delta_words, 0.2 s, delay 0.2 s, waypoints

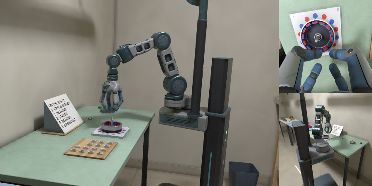R -141 335 1446, -1 100 0, -44 0 90, 32, tips 0 -25 157, 26 0 158, 0 26 158, -26 0 158. Base. Camera 456, 1 16 99, 100 -5 0

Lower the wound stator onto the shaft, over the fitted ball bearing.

R left 28 up 2 away 151 tipaway 0 open 1t500500500i501500500m500501500r500500500 B500500500
